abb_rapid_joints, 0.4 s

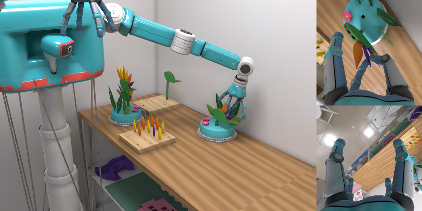R joints 105 18 -50 69 97 -115 -12, 419 21 604, 0 0 -100, 0 100 0, 126, tips 0 -73 123, 72 0 123, 0 72 123, -72 0 123. L joints 37 63 -41 22 -100 84 55, 334 713 177, -23 -7 -97, -6 100 -5, 4, tips 0 8 122, 76 0 122, 0 -9 123, -75 0 121. Torso joints 680. Base. Camera 1278 -329 738, -77 52 -37, 56 83 -1
T_ROB_R: MoveAbsJ [105.1,17.5,-50.3,69.4,96.9,-115.4,-12.0], vmax, fine, tool0;
T_ROB_R: g_MoveTo 126.1;
T_ROB_R: Set_thumb [0.0,-72.6,123.2];
T_ROB_R: Set_index [72.4,0.0,123.3];
T_ROB_R: Set_middle [0.0,72.4,123.3];
T_ROB_R: Set_ring [-72.4,0.0,123.3];
T_ROB_L: MoveAbsJ [37.3,62.5,-41.2,22.5,-99.8,84.2,54.8], vmax, fine, tool0;
T_ROB_L: g_MoveTo 3.8;
T_ROB_L: Set_thumb [0.0,8.5,122.2];
T_ROB_L: Set_index [76.0,0.0,121.8];
T_ROB_L: Set_middle [0.0,-8.8,122.7];
T_ROB_L: Set_ring [-75.4,0.0,121.2];
Set_torso [679.9];
Set_base [0.0,0.0,0.0];

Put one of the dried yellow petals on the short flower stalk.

T_ROB_R: MoveAbsJ [105.1,17.5,-50.2,69.5,96.9,-115.4,-11.8], vmax, fine, tool0;
T_ROB_R: Set_thumb [0.0,-72.5,123.2];
T_ROB_L: MoveAbsJ [38.8,66.1,-41.3,28.1,-99.5,88.3,58.2], vmax, fine, tool0;
T_ROB_L: g_MoveTo 23.9;
T_ROB_L: Set_thumb [0.0,18.8,123.3];
T_ROB_L: Set_index [91.7,0.0,112.5];
T_ROB_L: Set_middle [0.0,-18.8,122.7];
T_ROB_L: Set_ring [-91.3,0.0,112.8];
Set_base [-0.1,0.0,0.0];
